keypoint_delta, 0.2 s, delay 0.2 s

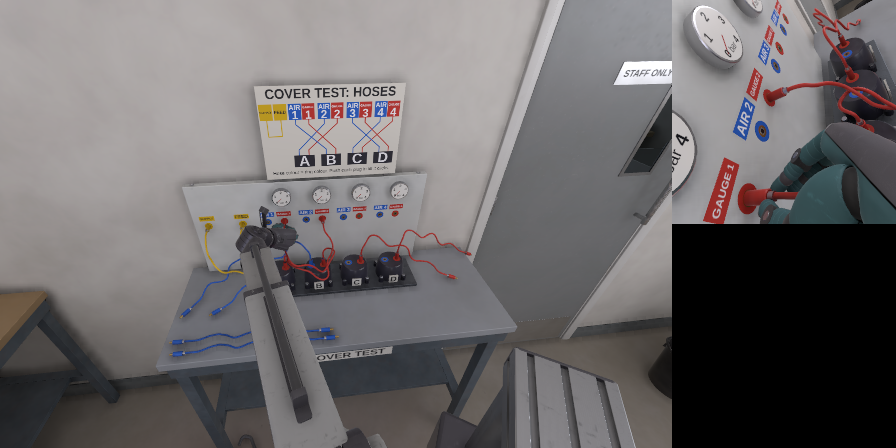R -191 630 874, -26 34 90, 91 40 12, 13, tips 22 39 121, 21 60 121, 4 74 123, -13 74 120, -27 76 107. Base. Head -64 35. Camera 1696, 0 57 82, 100 0 0

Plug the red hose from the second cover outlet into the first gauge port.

R500501511474490497525512504t502481501i499510501m500500499r500500499l500500500 B500499500
